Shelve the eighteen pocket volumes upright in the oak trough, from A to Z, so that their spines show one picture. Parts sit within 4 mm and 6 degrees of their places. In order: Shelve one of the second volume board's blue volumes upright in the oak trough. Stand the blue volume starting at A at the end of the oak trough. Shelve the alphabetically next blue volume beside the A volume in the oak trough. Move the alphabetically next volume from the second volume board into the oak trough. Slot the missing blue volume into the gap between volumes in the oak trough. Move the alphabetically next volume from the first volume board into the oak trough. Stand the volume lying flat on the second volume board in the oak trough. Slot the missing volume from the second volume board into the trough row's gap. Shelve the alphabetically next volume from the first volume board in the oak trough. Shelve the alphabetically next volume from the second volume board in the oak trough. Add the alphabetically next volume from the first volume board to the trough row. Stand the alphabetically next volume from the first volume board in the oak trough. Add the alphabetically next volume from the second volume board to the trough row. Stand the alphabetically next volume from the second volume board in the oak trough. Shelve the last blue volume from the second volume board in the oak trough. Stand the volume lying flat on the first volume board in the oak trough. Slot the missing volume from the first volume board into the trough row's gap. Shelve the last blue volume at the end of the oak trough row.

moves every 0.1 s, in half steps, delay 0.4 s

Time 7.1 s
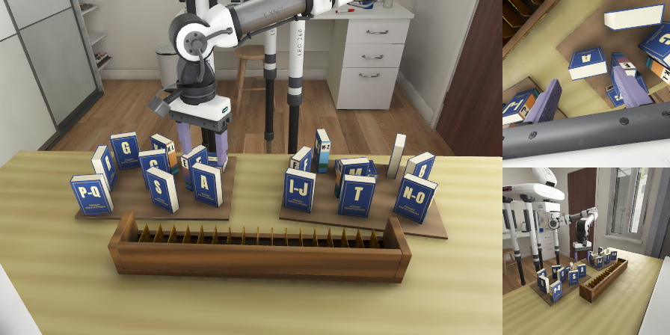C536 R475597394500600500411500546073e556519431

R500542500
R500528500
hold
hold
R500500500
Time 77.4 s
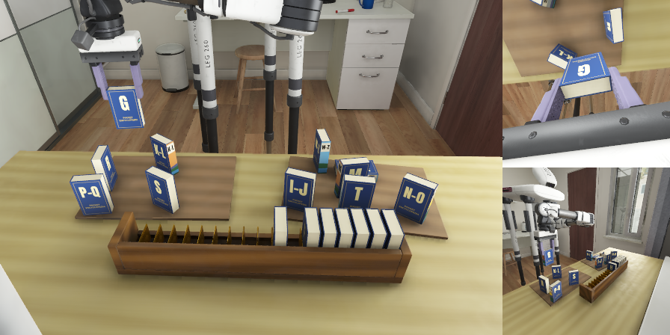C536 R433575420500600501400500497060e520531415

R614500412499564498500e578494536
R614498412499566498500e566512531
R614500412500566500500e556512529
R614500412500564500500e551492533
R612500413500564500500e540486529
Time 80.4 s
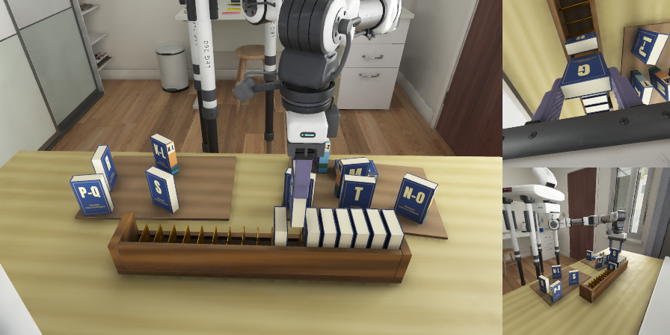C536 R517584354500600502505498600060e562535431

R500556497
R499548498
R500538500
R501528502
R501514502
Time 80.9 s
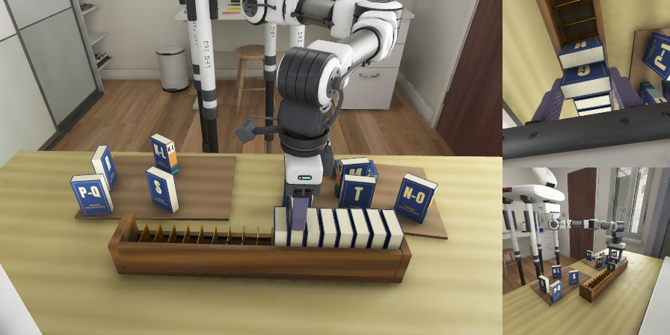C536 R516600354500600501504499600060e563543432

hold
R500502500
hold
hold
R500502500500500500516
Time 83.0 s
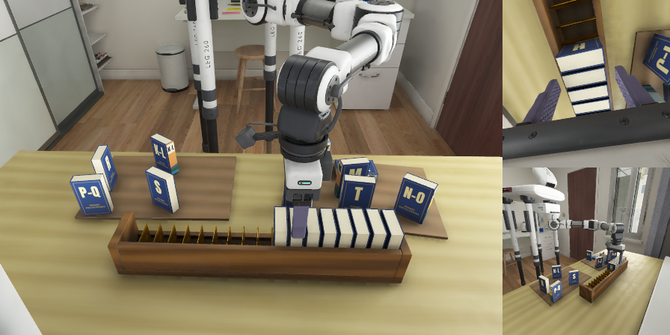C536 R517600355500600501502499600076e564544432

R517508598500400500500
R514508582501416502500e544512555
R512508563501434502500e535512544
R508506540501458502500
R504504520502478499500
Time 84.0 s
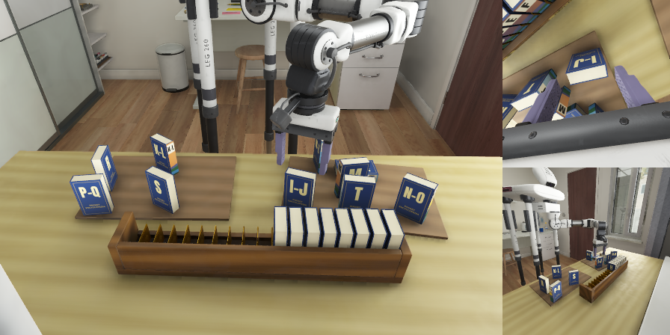C536 R523600388500600501408500539076e585544455

R501550502
R502538499
R500522500
hold
R500502500
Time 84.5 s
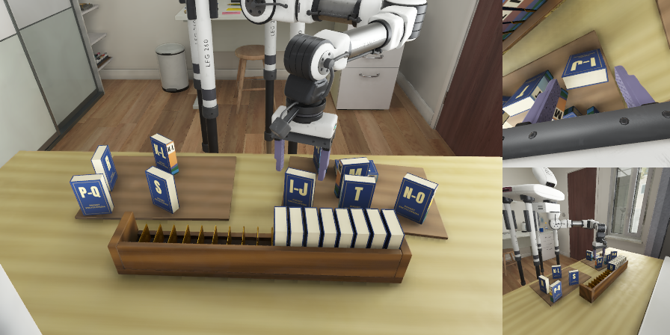C536 R523606388500600501408500538076e585546455

hold
hold
hold
R500498500500500500480
hold
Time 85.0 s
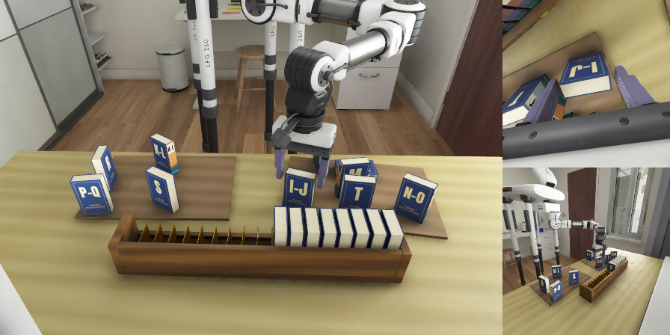C536 R523610388500600500408500538076e585548455

hold
hold
hold
R500500500500500500493
hold
hold
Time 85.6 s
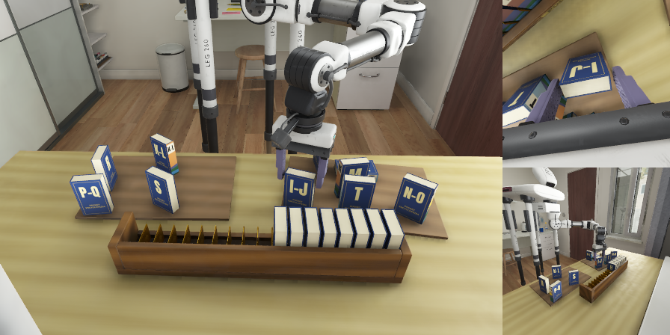C536 R523609388500600500408500538063e585548455

R499490498500502500500
R496476495500506500500
R488444479500522500500
R479414463502538499500
R469396445502556499500
R462392433500570500500
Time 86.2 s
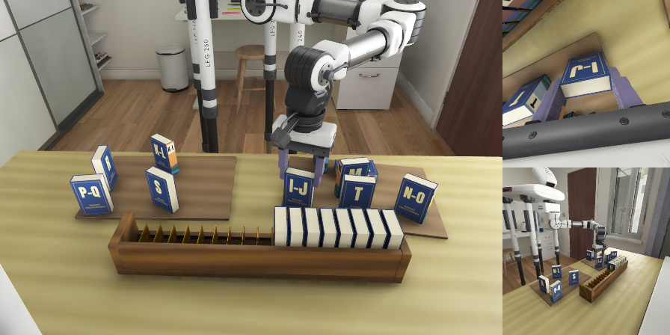C536 R523608388500600500408500539060e585548455

R457400424500580500500e437460435
R454412421500584500500
R455444422500580500500
R459470430498574501500
R467498442498562501500
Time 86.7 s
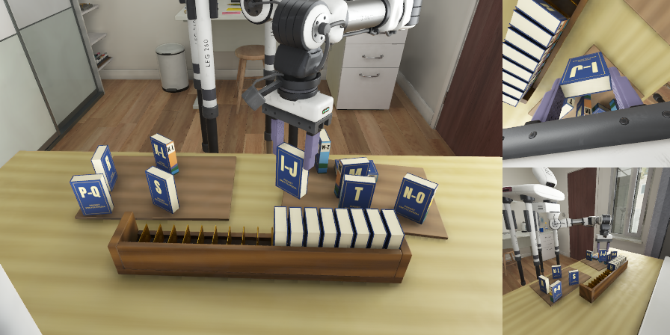C536 R516586376500600501433499574060e577537445

R474514454498550501500
R483526467500534500500
R489530478499522498500
R495524488499512498500
R496514495
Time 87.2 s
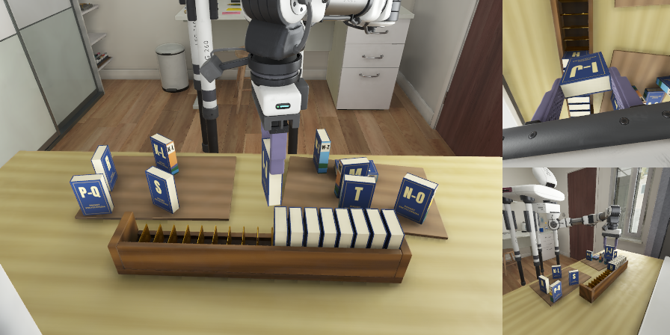C536 R506576359500600501489499599060e561532431

R499504498498502501500
R500502500
hold
hold
hold
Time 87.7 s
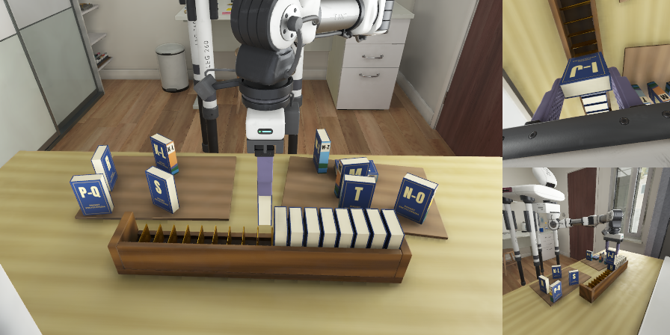C536 R503582355500600501504499600060e556535428

R500516500502500499500
R500538500
R500558500
R502564499
R500566497
R500562497
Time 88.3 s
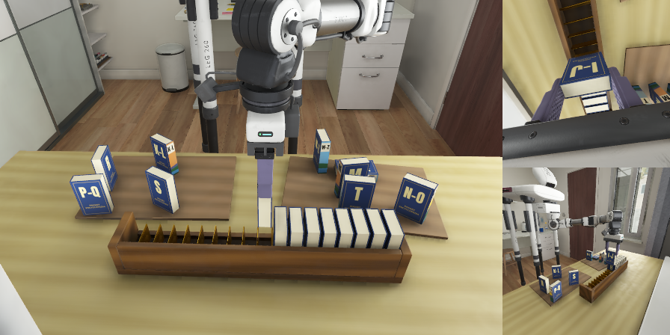C536 R504584355500600501504499600060e556536428

R499556498
R500548500
R500538500
R500528500
R500514500
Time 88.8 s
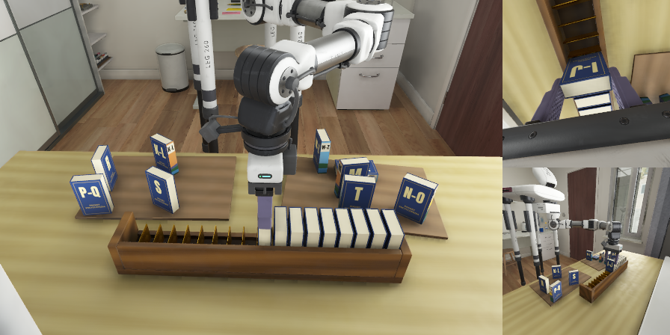C536 R504600354500600501504499600060e557543427

hold
R500500500
hold
hold
hold
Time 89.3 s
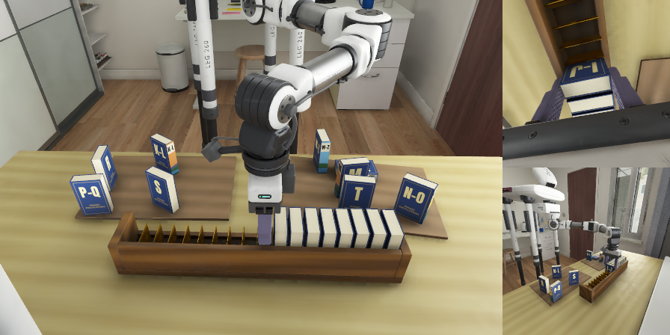C536 R504607354500600501504499600060e557548428

hold
R502500499
hold
hold
R500500500500500500500
hold
hold
R500502500500500500516
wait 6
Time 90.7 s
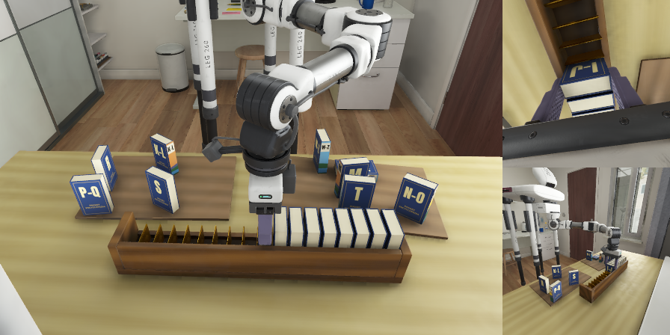C536 R504607354500600501504499600062e557548428

hold
R500484500
R497464503500502500500
R486436517500514500500
R470426536500532500500
R443442566500560500500
R421472593502584499500
R407494610502598499500
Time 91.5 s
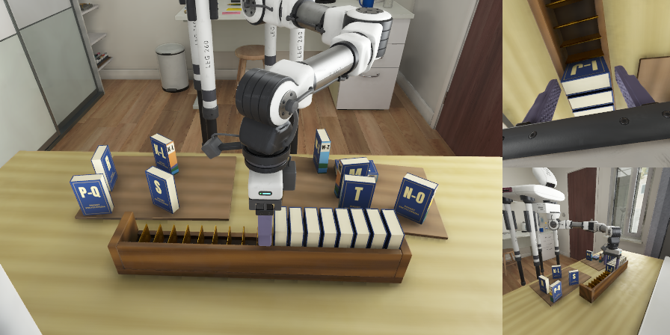C536 R503605354500600501505499600076e557546428

R404500615501604502500
R401500618501606502500
R401502618503606500500e472508482
R399504617503606500500e461514475
R399510617501606502500
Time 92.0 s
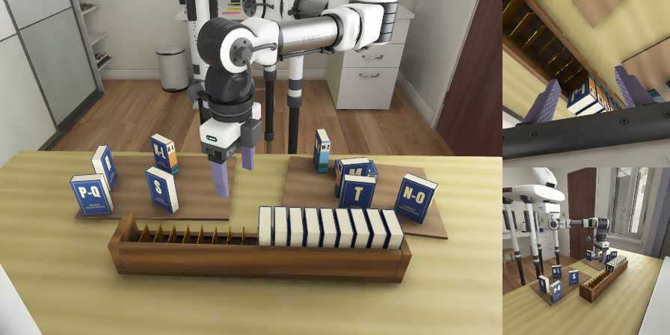C536 R489593372501600501556499583076e559540429

R401516615501604502500
R404526613501600502500
R418528598501588502500
R434528580501570502500
R458518549501544502500
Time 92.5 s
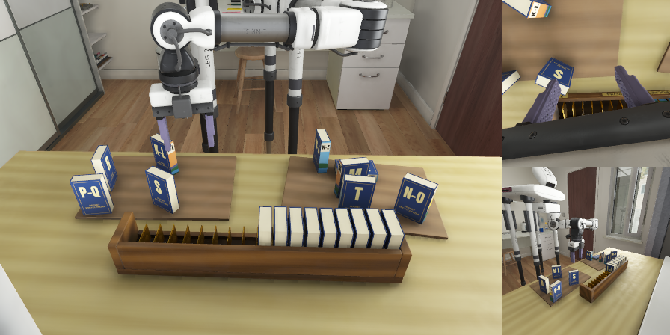C536 R465594401501600501600499505076e552542425

R477510525501522502500
R494504508500508500500
hold
hold
hold
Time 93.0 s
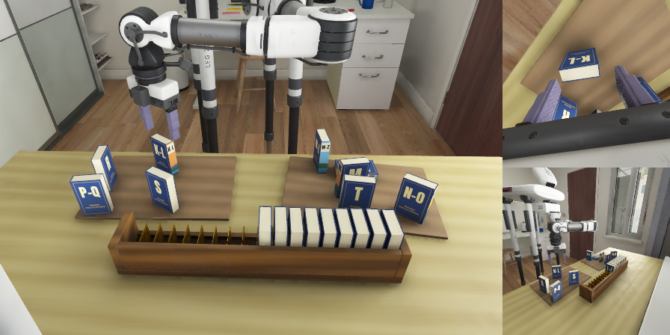C536 R446600424501600501580500441076e537545418

R499520498
R499540498501498502500
R499548498e504532502
R502538499e500530503
R500522500e498518501
Re500500500
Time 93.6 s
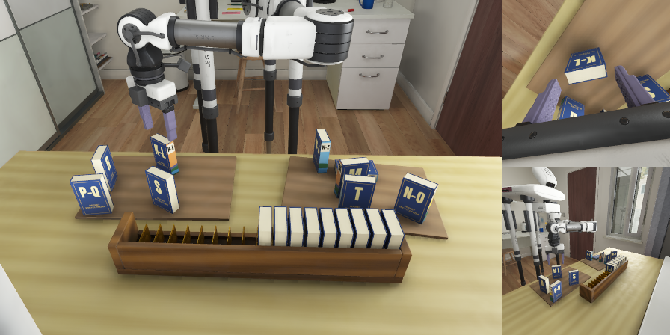C536 R445601425501600501578500438076e536546418

hold
hold
hold
hold
R500500500500500500480
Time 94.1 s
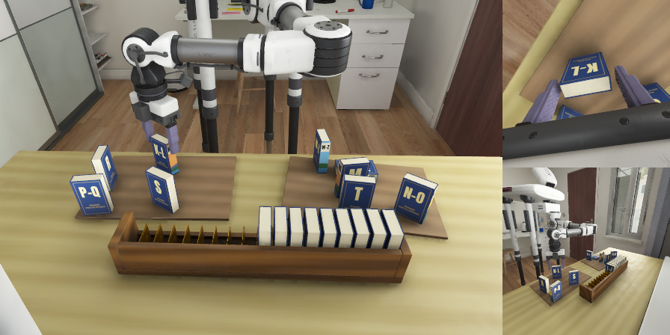C536 R445610425500600501579501438076e536551418

hold
hold
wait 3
R500500500500500500493
hold
hold
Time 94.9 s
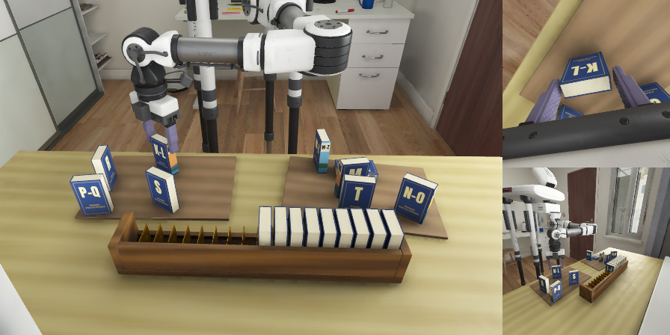C536 R445609425500600501579501438063e536550418

R505490493500494500500
R513476484500486500500
R527446464500468500500
R542420444500450500500
R554402428500436500500
R559400424500430500500
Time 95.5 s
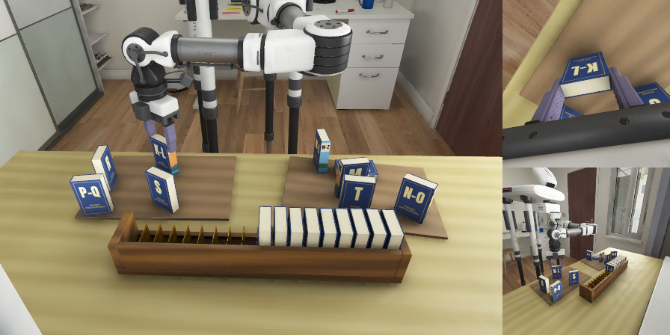C536 R445609424500600501579501439060e536550418

R564406417500424500500
R567416412502420499500e535462520
R573442404502412499500e532472520
R577466399499408498500
R580486393499404498500
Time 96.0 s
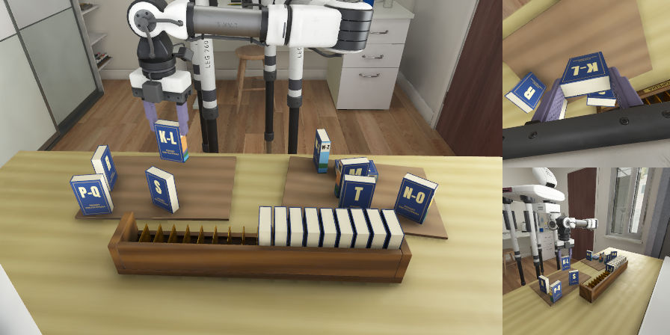C536 R456590410499600501598501479060e546540422

R578494394499404498500
R578502397499406498500
R573504404499412498500
R565506413497422500500
R557510425497434500500
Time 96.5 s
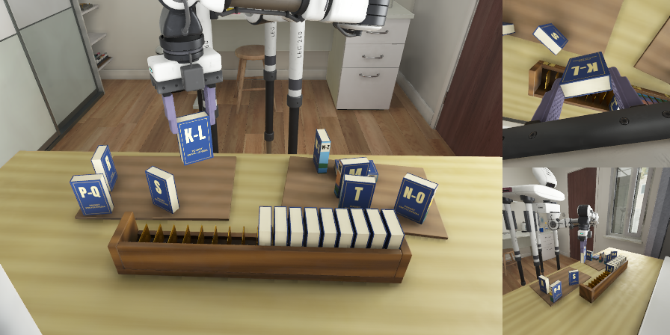C536 R474576386499600501585500553060e554533427

R543516440499446498500
R534520453499458498500
R521520469499472498500
R516516481498482501500
R508508491
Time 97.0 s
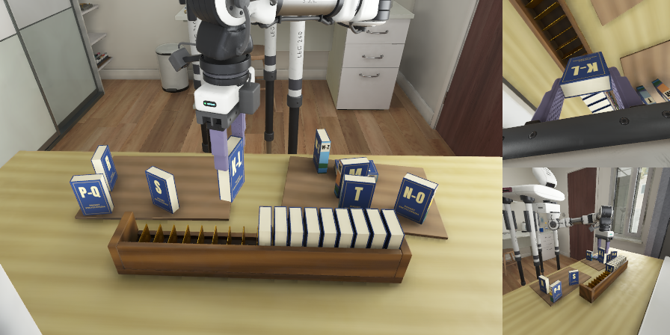C536 R491577363499600501528500596060e554531427

R503504495500496500500
hold
hold
hold
R501518502
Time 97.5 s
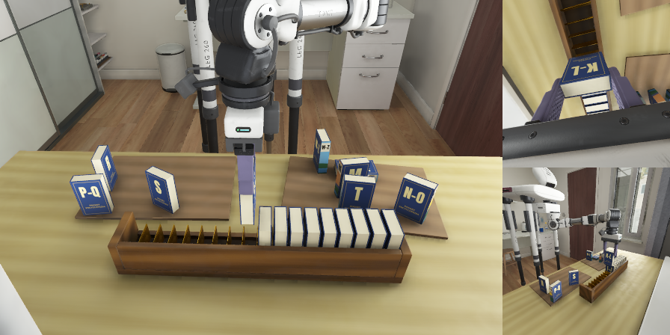C536 R497582355500600500504500600060e553533426

R500540503500502500500
R501560502
R500564500
R502566499
R500562497
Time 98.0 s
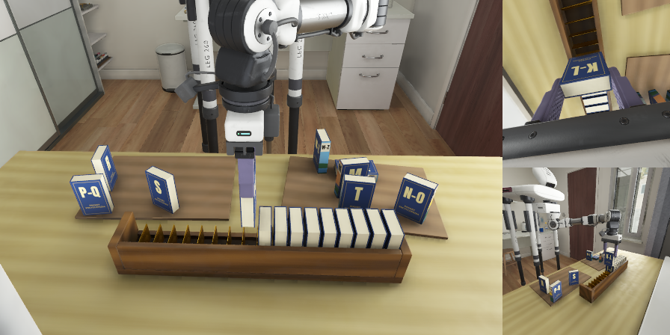C536 R497584355500600500504500600060e553533426

R500556497
R499548498
R500538500
R498528501
R500514500
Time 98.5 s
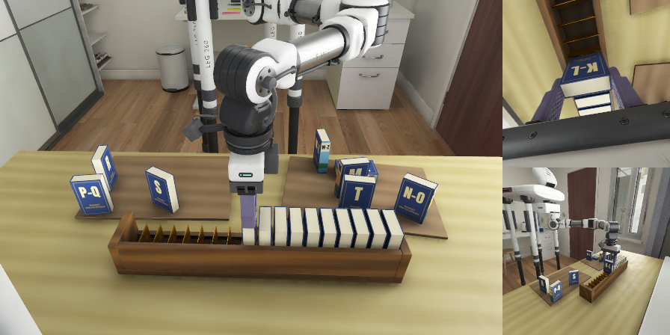C536 R497600355500600500504500600060e554541426

hold
hold
R500502500500500500516
hold
hold
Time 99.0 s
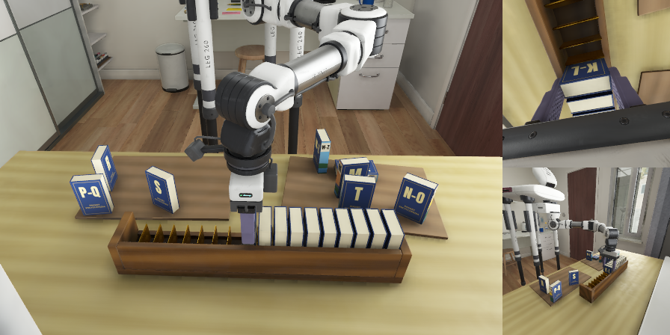C536 R497607355500600500505500600060e554545426

hold
hold
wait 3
R501484502
R503466503500498500500
R516442513500486500500
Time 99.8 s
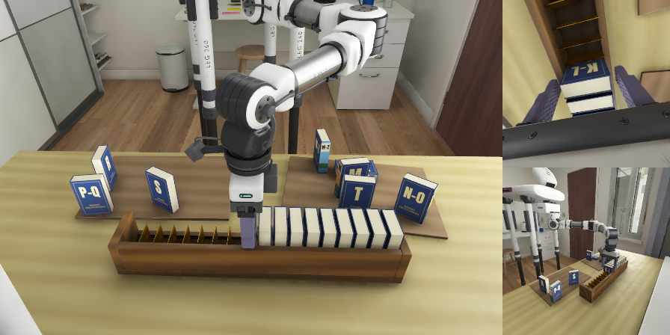C536 R497608355500600500505500600076e554545426

R533432527500470500500
R565446549500442500500
R589474568501420502500
R608494584501404502500
R615500589501398502500
R617504592500394500500
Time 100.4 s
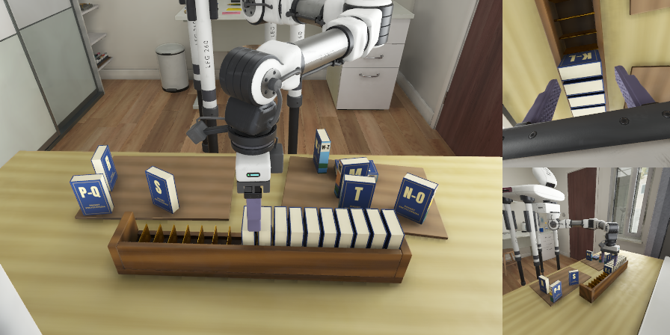C536 R500598357500600500495500600076e558540428

R617510592502394499500
R613518590503396500500e571504615
R608524584501402502500e560508614
R589524571500418500500e543512594
R569520554502438499500
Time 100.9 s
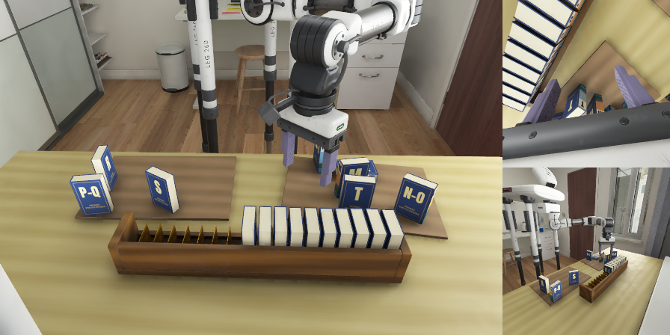C536 R526594377500600499425500566076e581537450

R540512532502462499500
R520508514500482500500
hold
R501502502
R500500500
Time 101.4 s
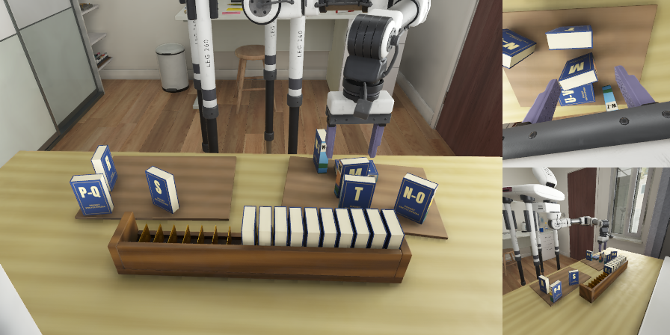C536 R550599396500600500400500495076e595538475

hold
hold
R500522500503500500500
R500542500
R500550500
R500538500
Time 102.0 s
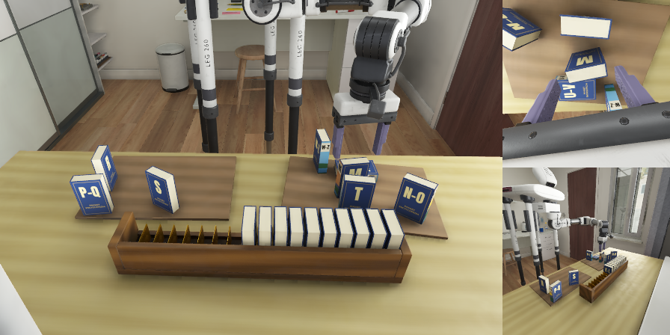C536 R553600398500600500401500487076e596539478

R500522500
hold
hold
hold
R500500500500500500480
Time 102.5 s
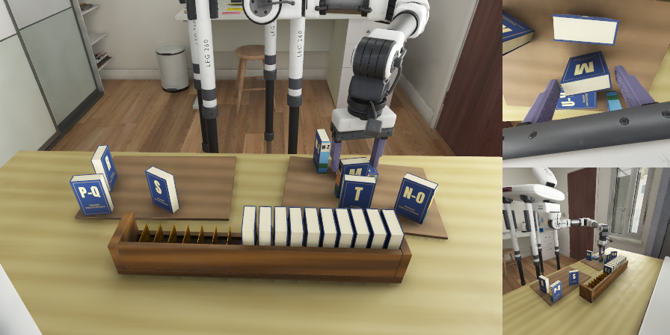C536 R553609398500600501401500487076e595543477

hold
hold
hold
R500500500500500500493
hold
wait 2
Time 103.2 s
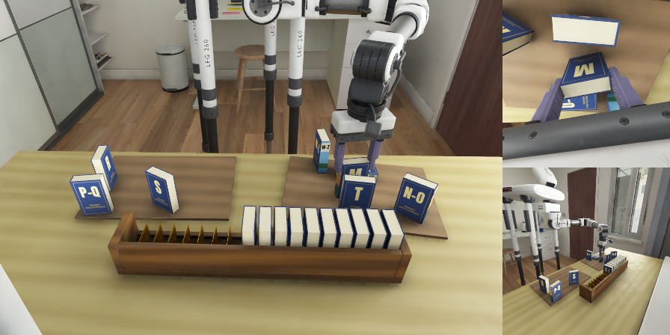C536 R553609398500600501401501487060e595543477

R500486500
R500468500
R499428498
R492392494500506500500
R470372481500522500500
R446378464500542500500
R414412442500568500500
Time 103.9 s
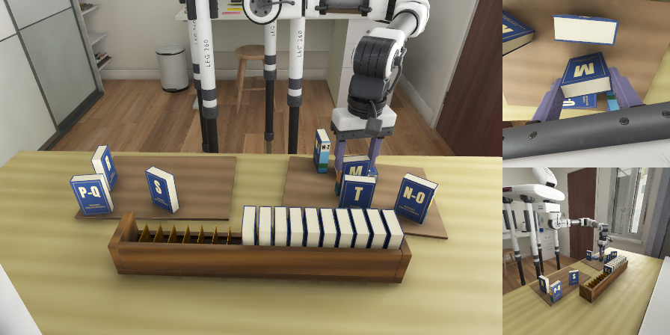C536 R553607398500600501401501487060e595542478

R393448426502586499500e444486390
R381480418502596499500
R379494416500596500500
R379500416498596501500
R381502418498596501500
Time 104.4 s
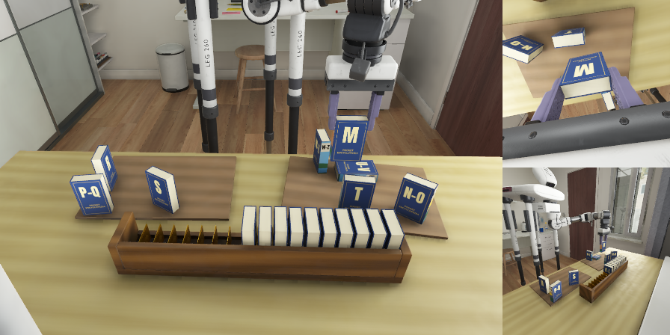C536 R543580391500600501401500514060e590528468

R390504423498590501500
R401506429500582500500
R418512441500568500500
R432518453498556501500
R453520466498540501500
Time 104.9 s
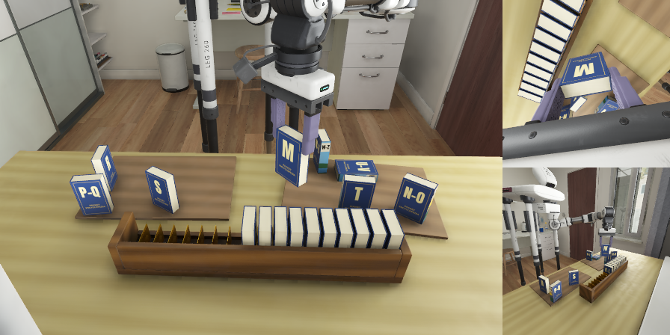C536 R513577371501600501444500583060e570529440

R469518476498526501500
R483512486500514500500
R492506494500506500500
hold
hold
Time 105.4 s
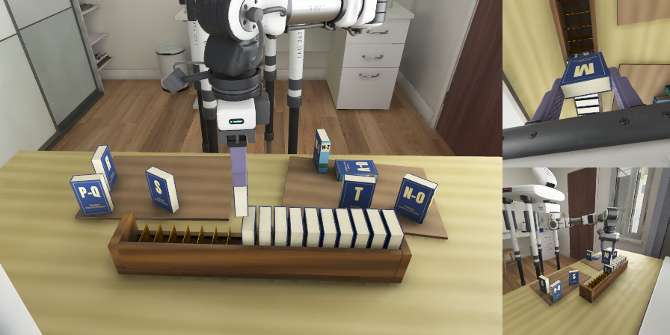C536 R493580357501600501497499600060e551532425

hold
hold
R500520500498502501500
R500542500
R500562500
R499564498
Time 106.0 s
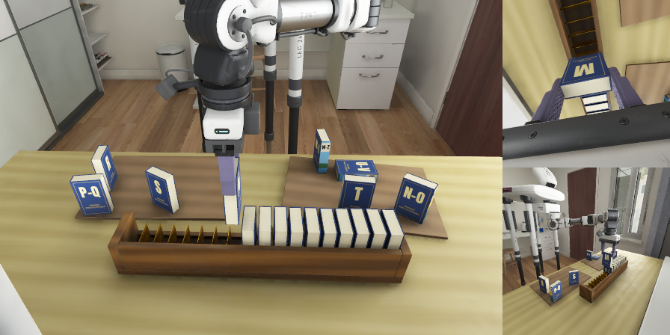C536 R490582355500600501504499600060e549533424

R500566497
R500562497
R500556497
R499548498
R500538500
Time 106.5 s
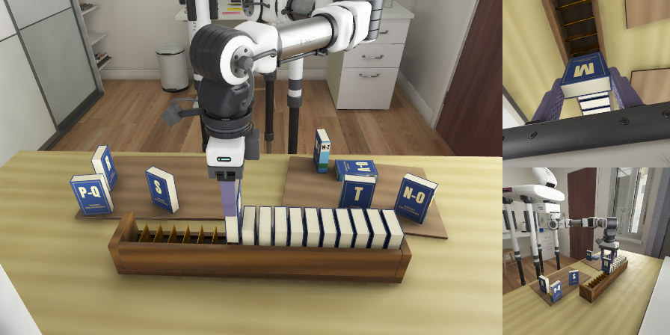C536 R490594355500600500505500600060e550538424

R500528500
R500514500
hold
R500502500
hold
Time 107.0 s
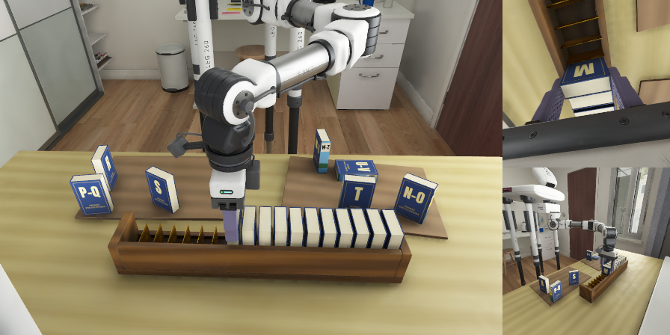C536 R490607355500600500505500600060e550545424

hold
R500502500499500498516
hold
hold
hold
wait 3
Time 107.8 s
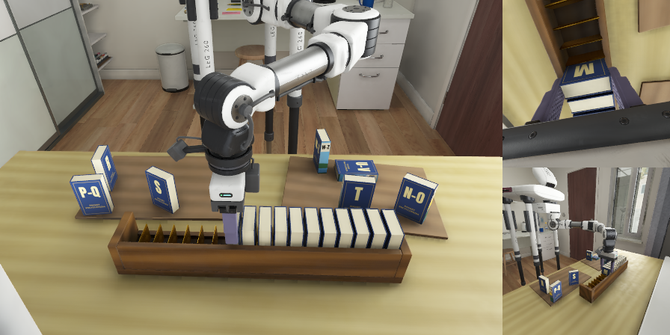C536 R490607355501600500505500600060e550545424

hold
R500486500
R504470502
R515446506500496500500
R535434510500490500500
R569448520501478502500
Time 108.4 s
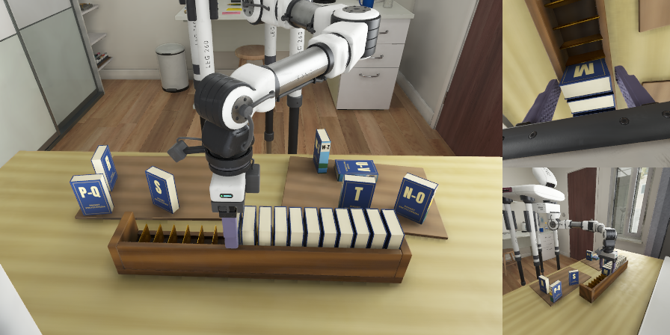C536 R490608355501600500505500600076e550545424

R600474528501470502500
R623492534500464500500
R632498538500462500500
R636500540502460499500
R636502540502460499500
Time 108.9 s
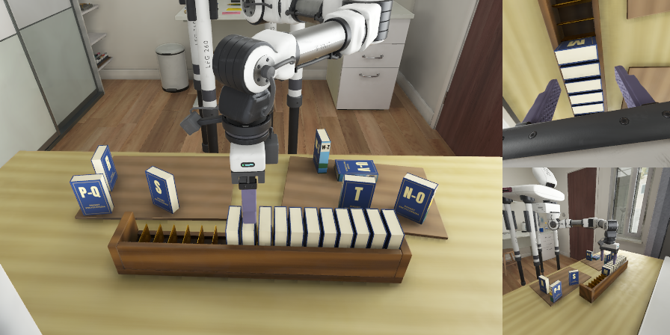C536 R500596358500600500495500600076e556539427

R634500538502460499500
R636502540500460500500
R636504540500460500500e553510575
R634510538500460500500
R630516536500462500500
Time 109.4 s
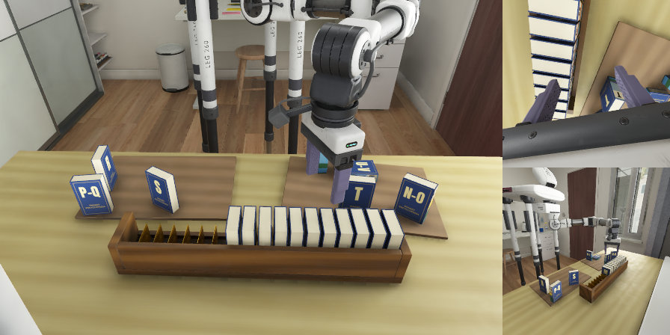C536 R533595367501600500462500592076e576538444

R622520536500464500500
R601520530502470499500
R575516520502478499500
R542510512500488500500
R521506506500494500500
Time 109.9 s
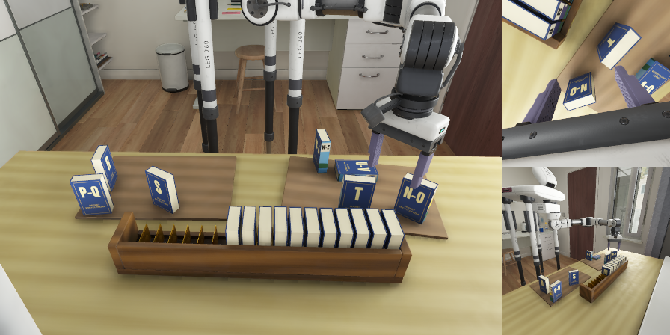C536 R566597376500600500433500574076e589540463

hold
hold
hold
hold
R499520498
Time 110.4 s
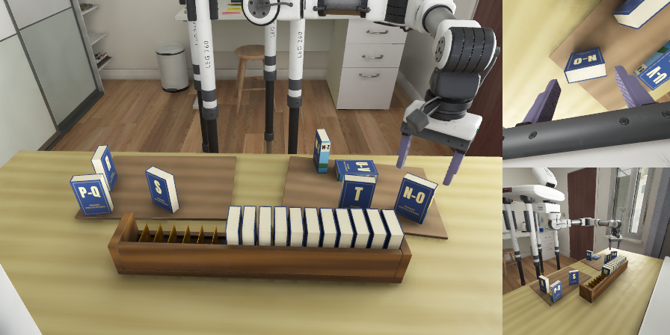C536 R580600380500600500423500564076e593541470

R499542498
R499550498
R499540498
R500520500
R500508500
hold
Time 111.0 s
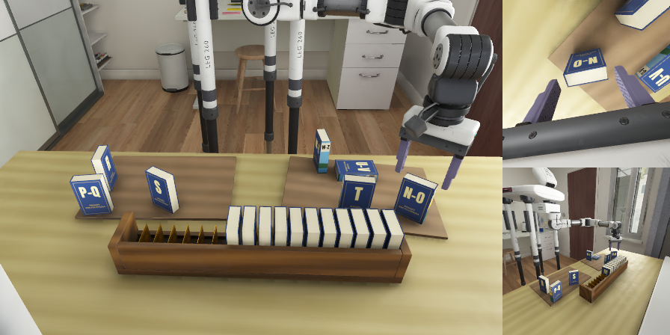C536 R580604380501600501423500564076e593543470

hold
R500500500498502501480
hold
R500500500500500500500
R500500500
R500500500500500500493
